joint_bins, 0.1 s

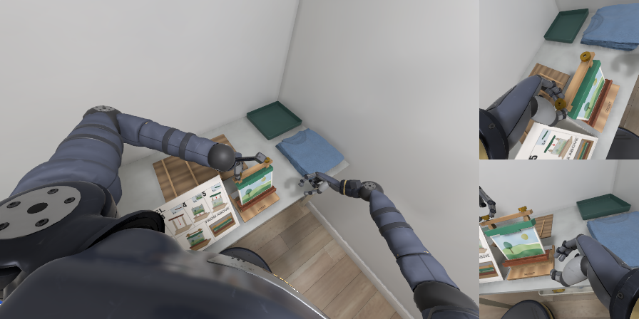R joints 28 33 -39 69 104 -60 -24, 498 -124 944, -44 62 -64, 82 58 0, 25, tips 16 27 124, 23 68 126, 7 67 125, -10 40 66, -22 39 60. L joints 67 50 -96 132 35 -84 109, 403 147 1041, -12 -18 -98, -93 -31 17, 21, tips 16 -30 124, 24 -66 125, 6 -67 125, -10 -41 63, -21 -39 56. Torso joints 886. Base. Head 22 55. Camera 117 27 1587, 53 22 -82, 38 -93 0

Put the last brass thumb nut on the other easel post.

128 128 128 128 128 128 128 67 128 128 128 128 128 128 128 128 128 128 128 128 128 128 128 130 141 124 125 130 167 85 17 128 127 127 127 129 129 128 129 128 128 128 128 128 128 128 128 128 128 128 128 128
